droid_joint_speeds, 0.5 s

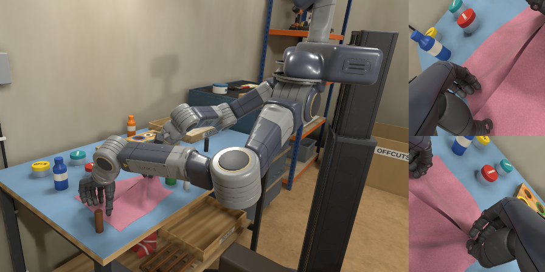R joints -27 60 -57 61 10 -93 78, 496 177 54, 0 0 -100, 99 -13 1, 0, tips 18 37 122, 21 56 124, 4 46 125, -12 47 121, -28 88 110. L joints 65 69 -90 72 92 -52 -37, 562 337 18, 1 0 -100, -81 59 -1, 51, tips 15 -14 124, 21 -80 125, 4 -80 125, -12 -80 122, -27 -82 109. Torso joints 536. Base. Camera 138 969 501, 21 -92 -33, -97 -24 7

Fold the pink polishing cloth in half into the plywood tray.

[0.00, 0.00, 0.00, -0.01, 0.00, 0.00, 0.00, 1.00, 0.000, 0.000, 0.000, 0.000, 0.000, 0.000, 0.000, 0.000, 0.000, 0.000, 0.000, 0.000, 0.000, 0.000, 0.000, -0.01, -0.02, -0.01, -0.01, -0.02, 0.02, -0.01, 0.47, 0.000, 0.000, 0.000, 0.000, 0.000, 0.000, 0.000, 0.000, 0.000, 0.000, 0.000, 0.000, 0.000, 0.000, 0.000, 0.000, 0.000, 0.000, 0.000]
